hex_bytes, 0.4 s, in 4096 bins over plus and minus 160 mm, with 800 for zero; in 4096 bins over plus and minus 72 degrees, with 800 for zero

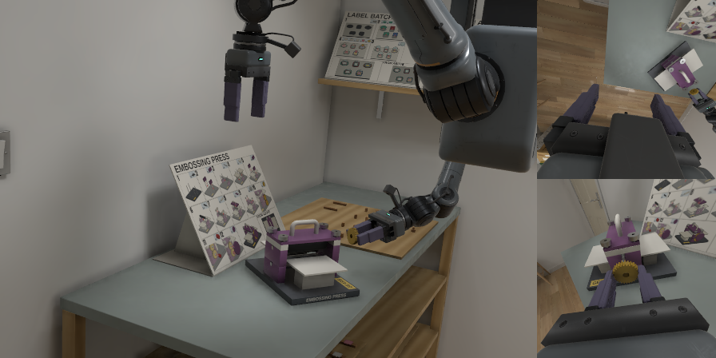R 272 504 1567, -86 27 -42, -43 2 90, 40. L -34 159 1237, 0 100 0, 47 0 88, 94. Base. Camera 1459, 2 23 97, 100 -8 0

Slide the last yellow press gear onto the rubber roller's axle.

7E87E594D7FF8127F0FE6800800800800800800000800800800
